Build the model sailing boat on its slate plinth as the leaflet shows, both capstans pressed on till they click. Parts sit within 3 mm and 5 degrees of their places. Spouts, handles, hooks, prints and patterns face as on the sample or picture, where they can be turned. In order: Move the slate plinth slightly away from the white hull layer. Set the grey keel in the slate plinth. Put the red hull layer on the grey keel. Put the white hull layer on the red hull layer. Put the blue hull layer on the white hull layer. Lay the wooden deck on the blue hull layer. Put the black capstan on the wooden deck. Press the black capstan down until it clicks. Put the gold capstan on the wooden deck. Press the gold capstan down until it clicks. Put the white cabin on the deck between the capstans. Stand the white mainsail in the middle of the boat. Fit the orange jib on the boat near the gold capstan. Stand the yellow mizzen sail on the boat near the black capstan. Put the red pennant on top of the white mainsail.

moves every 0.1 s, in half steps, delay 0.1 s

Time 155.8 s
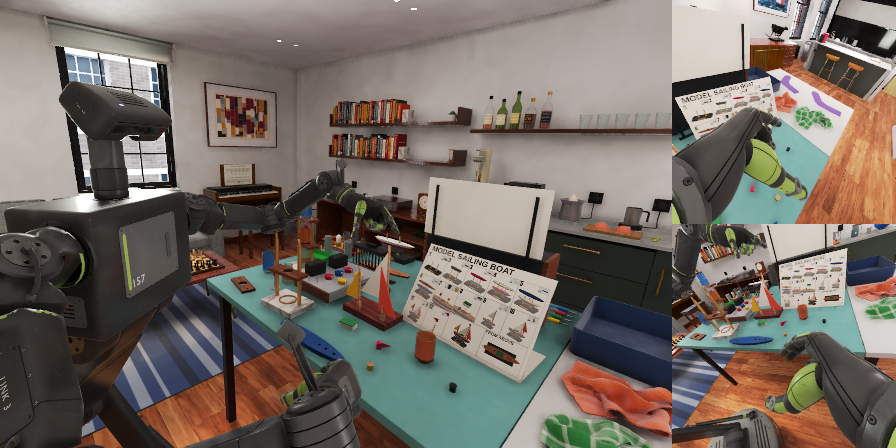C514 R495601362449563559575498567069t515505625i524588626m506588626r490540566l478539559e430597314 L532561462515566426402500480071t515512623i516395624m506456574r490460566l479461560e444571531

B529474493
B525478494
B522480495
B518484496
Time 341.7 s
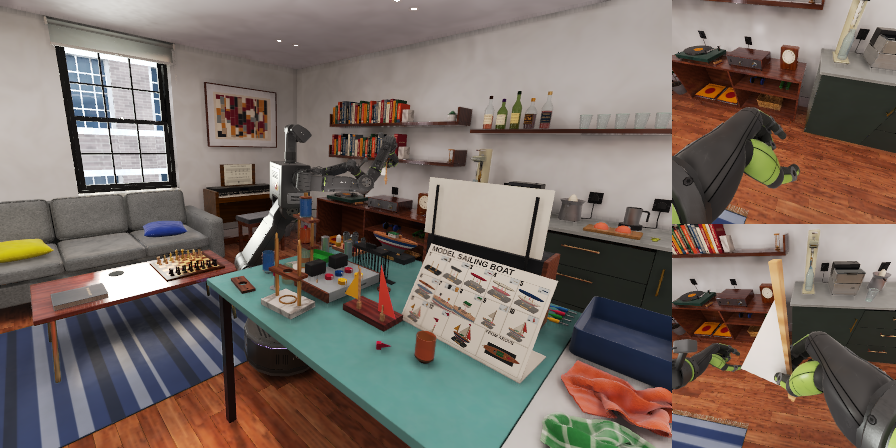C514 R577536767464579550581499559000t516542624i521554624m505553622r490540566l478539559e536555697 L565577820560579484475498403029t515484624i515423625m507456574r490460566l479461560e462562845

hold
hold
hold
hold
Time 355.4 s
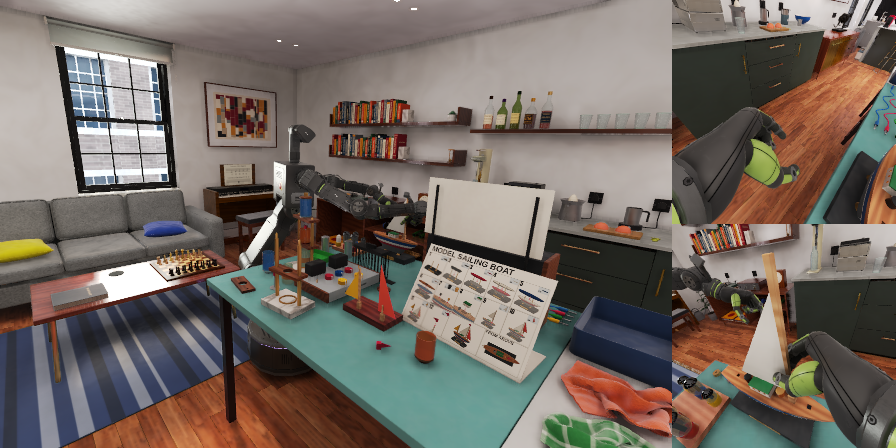C514 R594605677451571551564490576001t518541624i523558624m507555622r490543556l478542551e526580650 L594610746516575436404498474029t515484624i515423625m507456574r490460566l479461560e489569807

Ri500505501m500507503r500499504l500499503
Rt498494501i500501501m499503503r500498507l501498506
Rt498497500m499500501r500500504
Ri500499500r500500504l500500503
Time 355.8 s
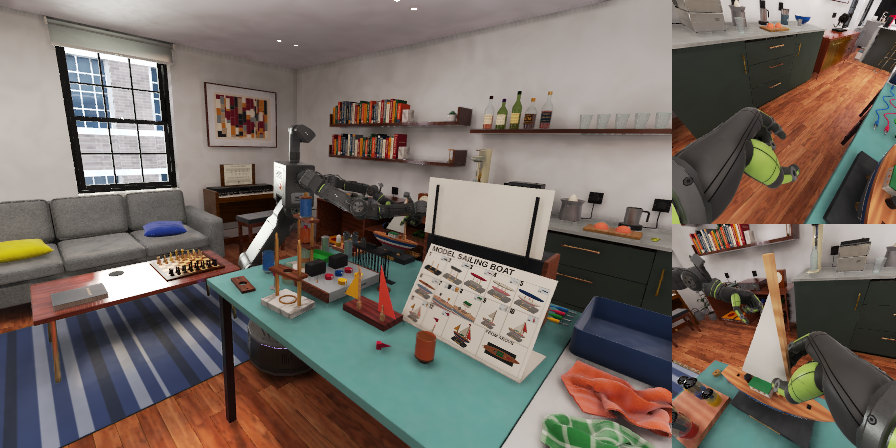C514 R594605677451571551564490576017t516531624i523563625m507563625r490541561l478540555e526580650 L594610746516575436404498474029t515484624i515423625m507456574r490460566l479461560e489569807

Rm500501500r500500502l500500502
Rr500500502l500500502
hold
Rr500499501
Rr500499501
Rl501499501
Rr500500501
Rt500493500i500507500m500507500 L486496502
L481490509502498498500
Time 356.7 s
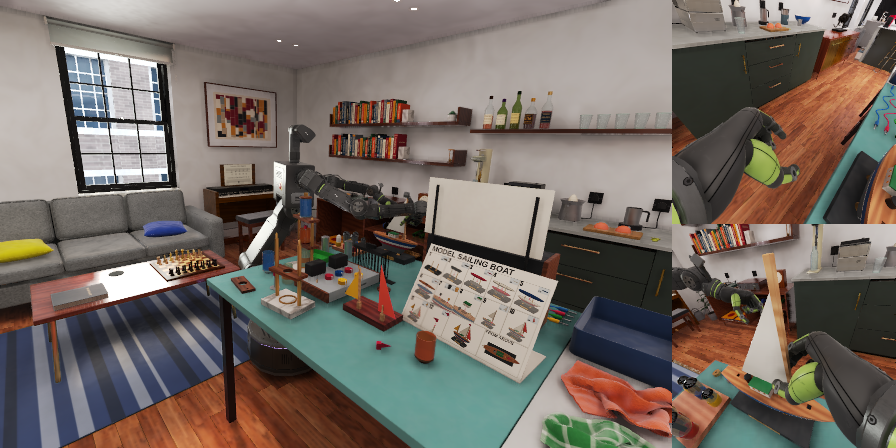C514 R594605677451571551564490576018t515530624i523563625m506563625r490540566l479539560e526580650 L594610746516575436404498474029t515484624i515423625m507456574r490460566l479461560e489569807

R482484515 L472484516500494498500
R484484513496496490500 L458474529498488498500
R487482510492496487500 L444464541498484498500e489482536
R491482505485498482500 L433456553498480498500e481478547
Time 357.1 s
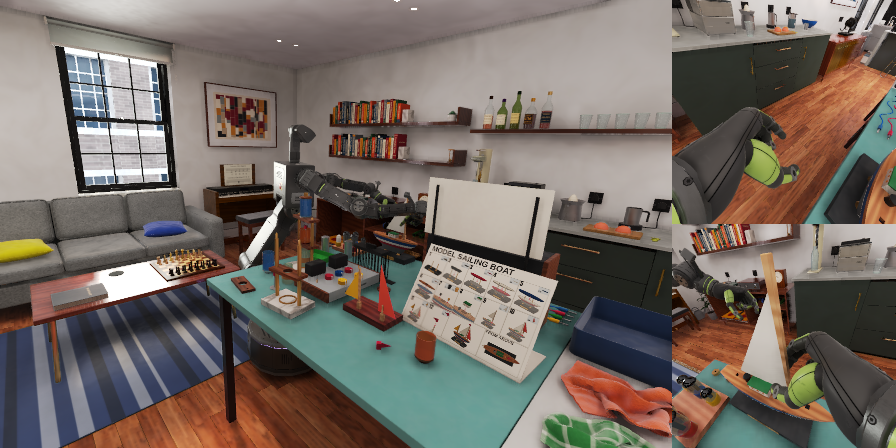C514 R594605676452572550564490577031t515524624i523570625m506570625r490540566l479539560e527580650 L589606751521574437405499468029t515484624i515423625m507456574r490460566l479461560e486568815

R494482501482498478500 L428452556498478498500e477484546
R498482498480498475500 L426450556496478499500e474488542
R501482496478498475500 L428450558496478499500e475490536
R506482489476498473500 L428450558496478499500e475490532
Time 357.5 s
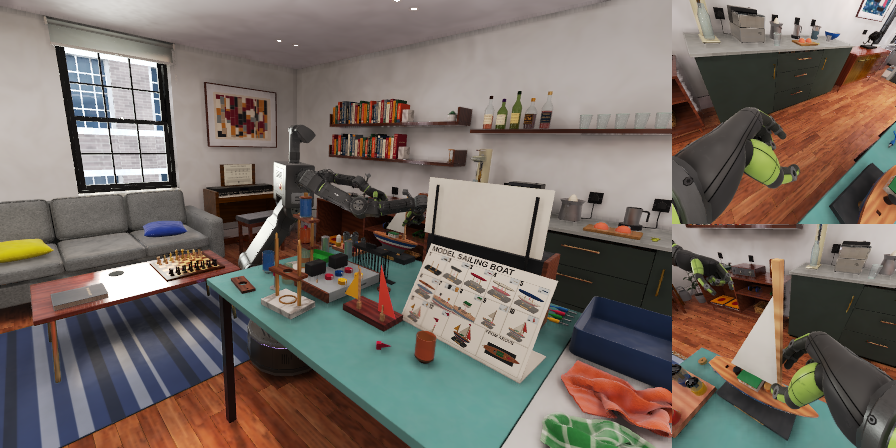C514 R597604673460583540562493578031t515524624i523570625m506570625r490540566l479539560e527578649 L575595763534572439412501452029t515484624i515423625m507456574r490460566l479461560e477563832

R510478484473500472500 L428452558498478498500e476486528
R502462475474508474500 L428452558498478498500e476482526
R491444467479516481500 L430450557496478499500e475480524
R484424462484524486500 L428448558496478499500
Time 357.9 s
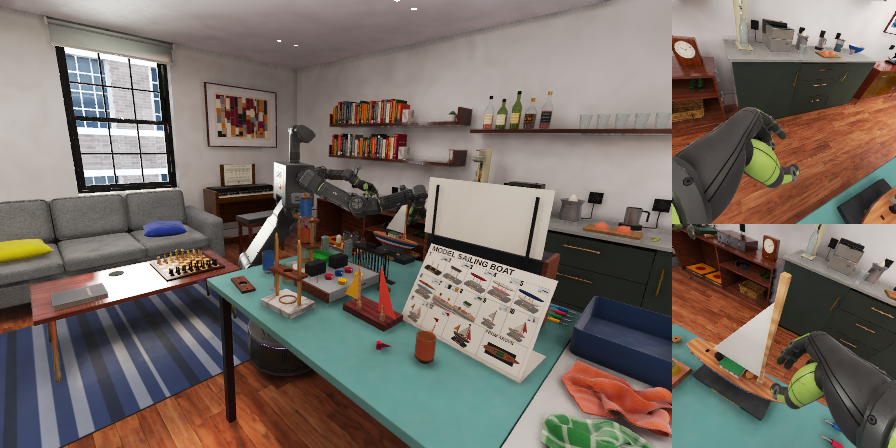C514 R601600667476594524565497576031t515524624i523570625m506570625r490540566l479539560e525577645 L561584776545570445422501438029t515484624i515423625m507456574r490460566l479461560e466560845

R478410463486528488500 L428448560496478499500
R477402469491526491500 L428450560498478498500
R479400479495522495500e516448498 L430452559498478498500e476474514
R481398495502516500500 L438456554496480501500
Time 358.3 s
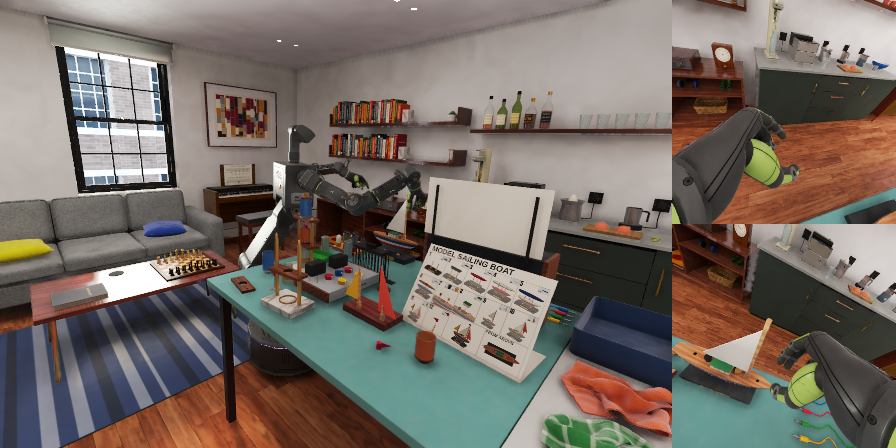C514 R599580659487597518577499563031t515524624i523570625m506570625r490540566l479539560e521572636 L547572788556567452434502425029t515484624i515423625m507456574r490460566l479461560e454556853

R483396507507512503500 L445460549496482501500
R485398521511506504500 L459472535498488500500
R487404530511504504500 L473486522500494500500
R483416549511500506500 L488494512
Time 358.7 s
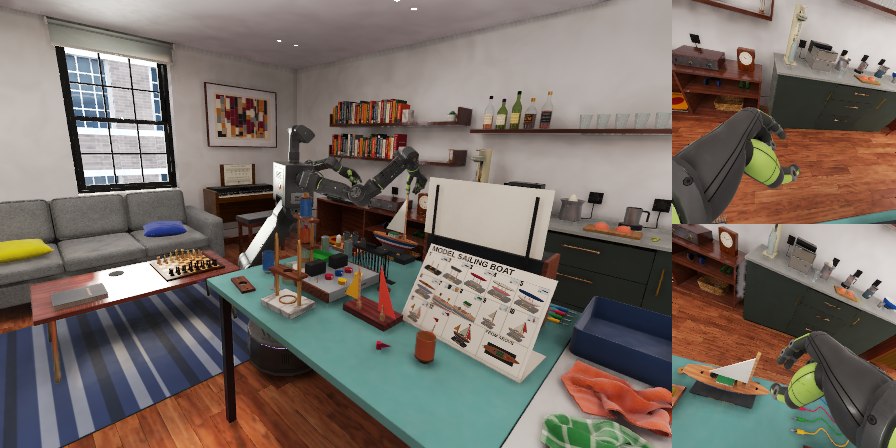C514 R597557661486596524582498557031t515524624i523570625m506570625r490540566l479539560e525561639 L537564797562566457443500418029t515484624i515423625m507456574r490460566l479461560e444551858

R481436572511498506500e529454540 L494498503
R480464592507494505500e519474529 L496500501498500500500
R480488602505492503500e518490527
R480502606505490503500
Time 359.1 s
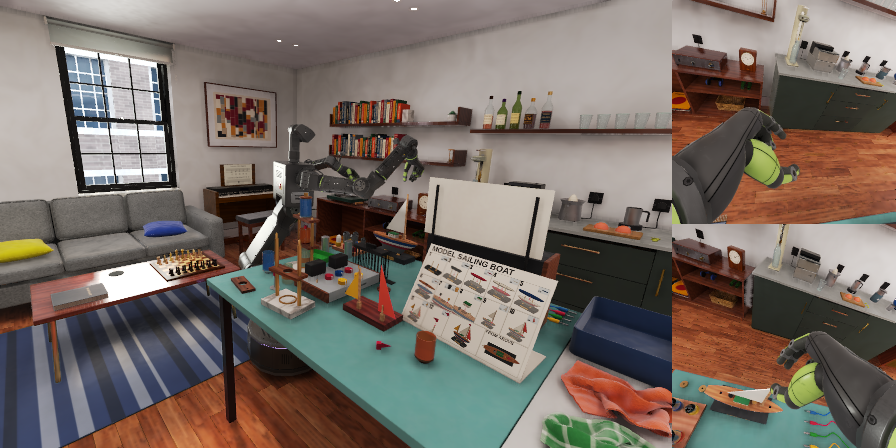C514 R594546677481594528580498559031t515524624i523570625m506570625r490540566l479539560e529554645 L536563798562566457443500418029t515484624i515423625m507456574r490460566l479461560e443550858

R480504606505490505500
R482504608505490505500
R482506608505490505500
R480506606505490503500
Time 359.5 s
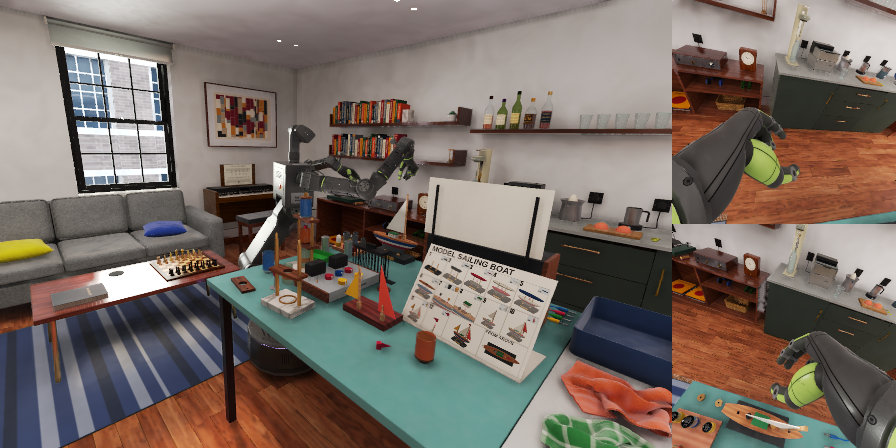C514 R591546700476592529576499565031t515524624i523570625m506570625r490540566l479539560e533556653 L536563798562566457443500418029t515484624i515423625m507456574r490460566l479461560e443551858

R480506606505490503500
R480504604505490505500
R480504604505490505500
R482504606505490503500
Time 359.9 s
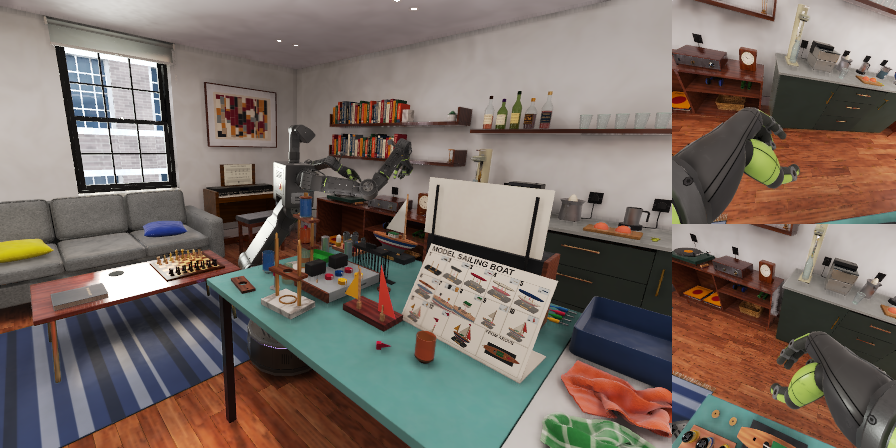C514 R588547723470590530571500571031t515524624i523570625m506570625r490540566l479539560e537558665 L536564798562566457443500418029t515484624i515423625m507456574r490460566l479461560e443551858

R482506606503490504500
R480506606503490506500
R480504604505490505500
R480506604505490503500
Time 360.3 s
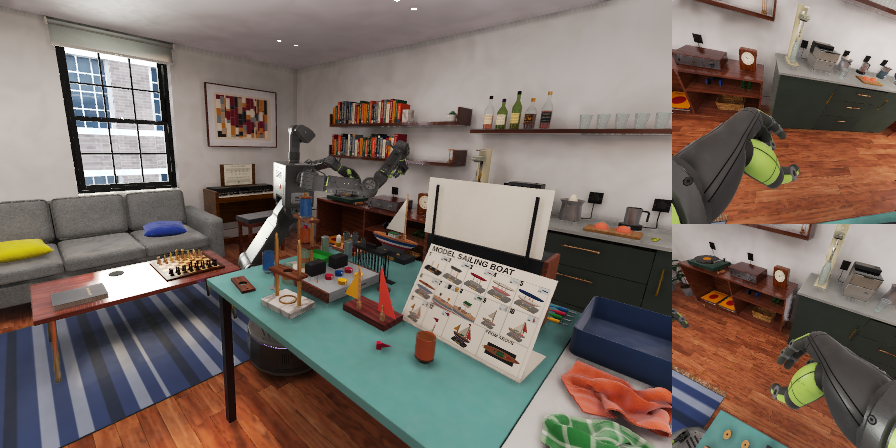C514 R585548746464588529565501576031t515524624i523570625m506570625r490540566l479539560e540557680 L536564798562566457443500418029t515484624i515423625m507456574r490460566l479461560e443551858

R480506604505490503500
R479504596503490504500
R481504584503492504500
R485502561502496502500
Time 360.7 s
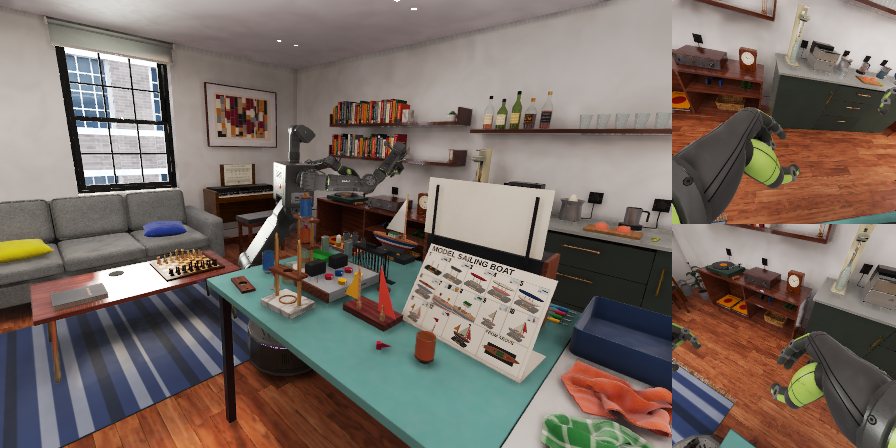C514 R582549767459587528558501581031t515524624i523570625m506570625r490540566l479539560e540554695 L536564798562566457443500418029t515484624i515423625m507456574r490460566l479461560e443551858

R487504536502498500500
R490502516502498500500
hold
hold
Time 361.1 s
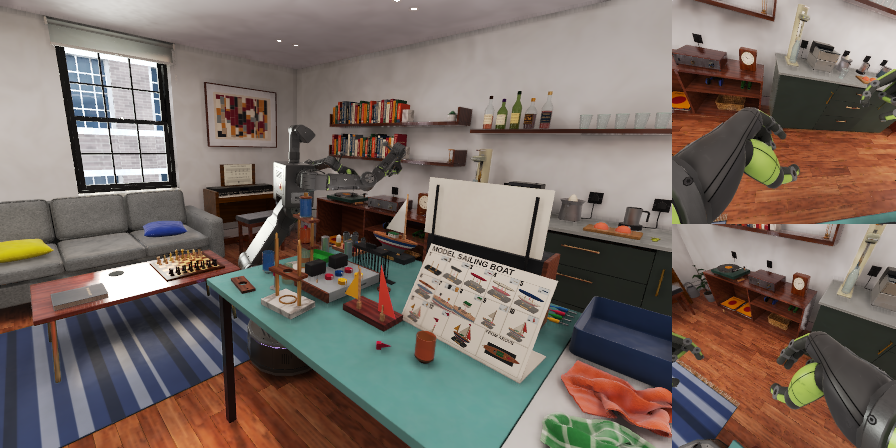C514 R581550775457586528557501582031t515524624i523570625m506570625r490540566l479539560e538552702 L536564798562566457443500418029t515484624i515423625m507456574r490460566l479461560e443551858

hold
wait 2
L495500505
L495500507
L495500507
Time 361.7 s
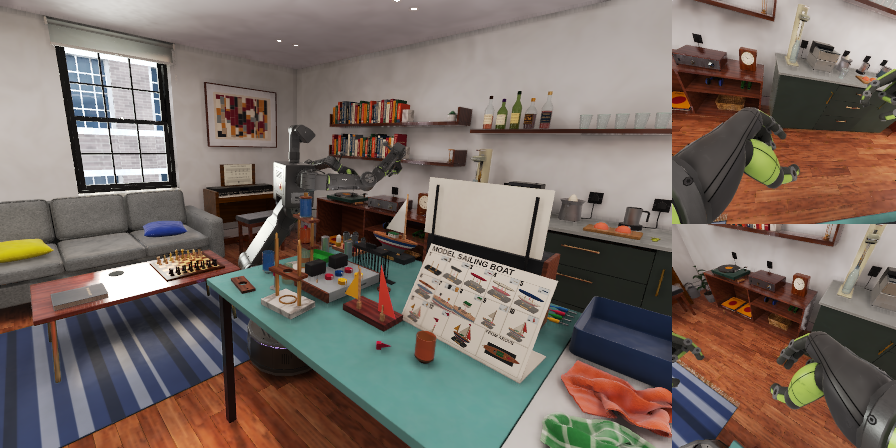C514 R581550775457586529557501582031t515524624i523570625m506570625r490540566l479539560e538552702 L536563798562566457443500418029t515484624i515423625m507456574r490460566l479461560e443551858

hold
hold
hold
B498502500
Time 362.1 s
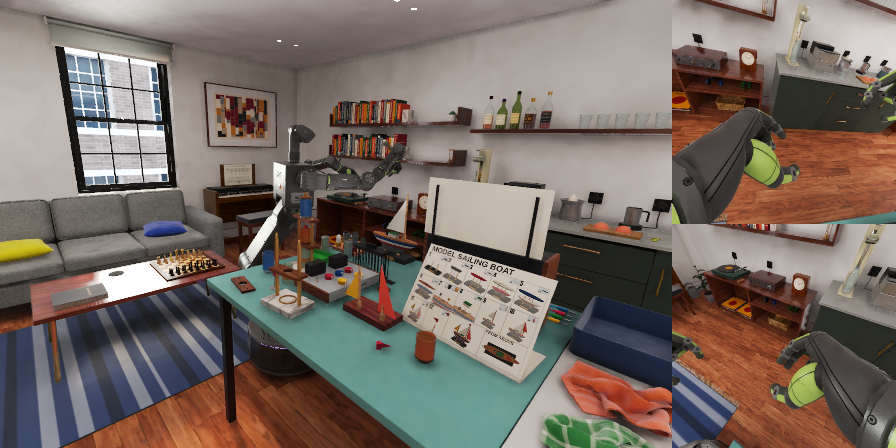C514 R581550775457586529557501582031t515524624i523570625m506570625r490540566l479539560e538552702 L536563799562566457443500418029t515484624i515423625m507456574r490460566l479461560e442551859

B490506500
B479512500
B468519501
B458526502
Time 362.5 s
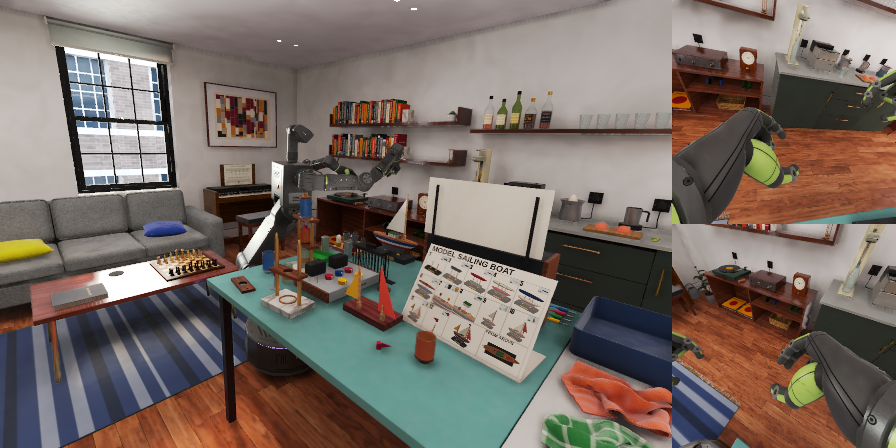C514 R576550772457585529557500582031t515524624i523570625m506570625r490540566l479539560e534552702 L531563797561566457443500418029t515484624i515423625m507456574r490460566l479461560e438551859

B451530502
B448532499
B446532498
R514510498 B446531498
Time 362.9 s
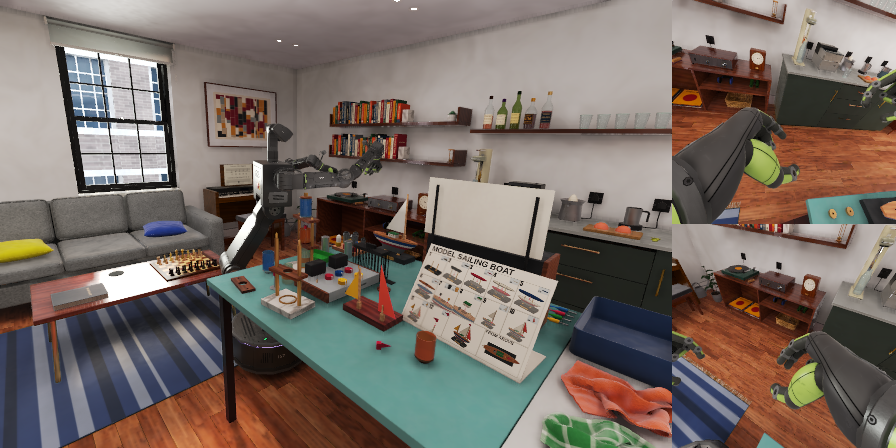C514 R547549779458586528556500583031t515524624i523570625m506570625r490540566l479539560e509550709 L503563803562566457444500417029t515484624i515423625m507456574r490460566l479461560e409552863

B449529498
R504500487502502500500 B452527499
B458524499
B466519500
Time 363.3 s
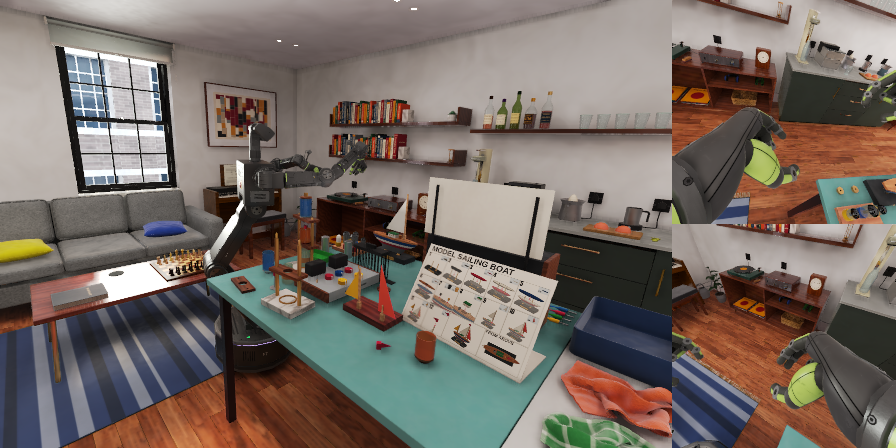C514 R524549779458586530557500582031t515524624i523570625m506570625r490540566l479539560e483550711 L479563803562566457443500418029t515484624i515423625m507456574r490460566l479461560e386552865

B475516498
B486512496
B495505498
B496498501
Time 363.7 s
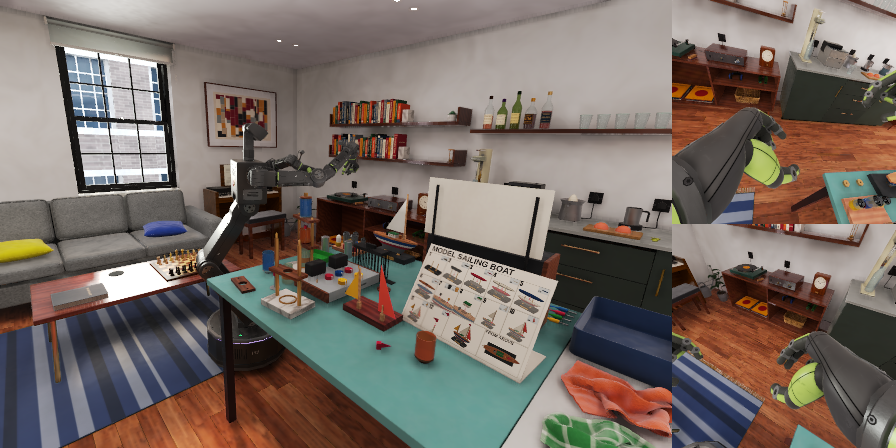C514 R514550783458586529558501582031t515524624i523570625m506570625r490540566l479539560e471551709 L469564807562566456443499418029t515484624i515423625m507456574r490460566l479461560e375551865

R492500487 B492493501
B487490500
R480498501 B482489500
B476487500
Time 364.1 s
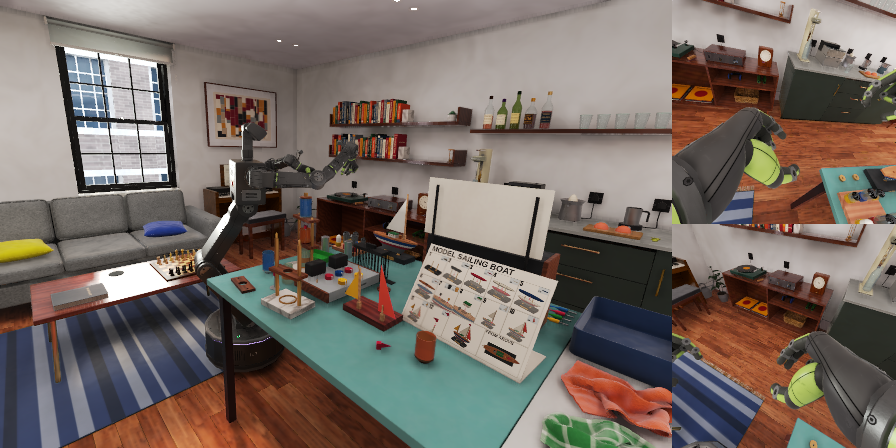C514 R512550776458586530558500582031t515524624i523570625m506570625r490540566l479539560e469553704 L467564800561566457443500418029t515484624i515423625m507456574r490460566l479461560e374551862

B472485498
R490500500 B467484497
B463482497
B460480497
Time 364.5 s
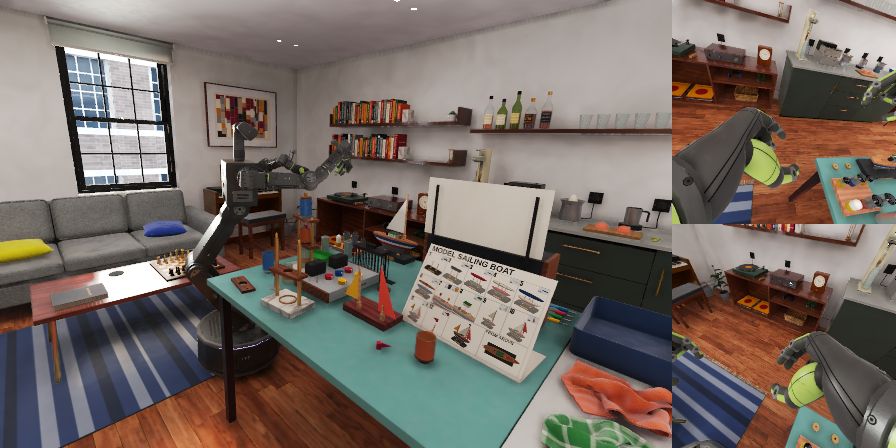C514 R502550764458586530558500581031t515524624i523570625m506570625r490540566l479539560e460553693 L458563788561566457442500418029t515484624i515423625m507456574r490460566l479461560e366551851

B456478496
B452477495
B448476495
B445474496
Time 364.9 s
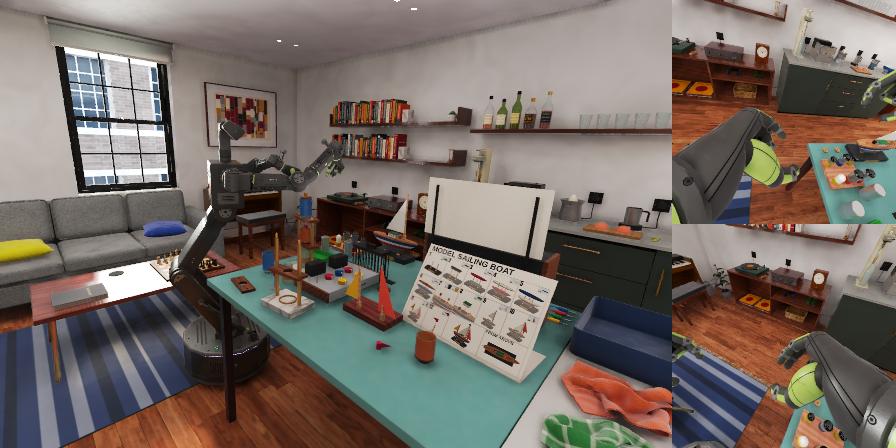C514 R489549744458586530559500581031t515524624i523570625m506570625r490540566l479539560e447553676 L444563769561566456442500419029t515484624i515423625m507456574r490460566l479461560e353551835

B443472496
B441471495
R499504504498500500500 B438469495
B437468496
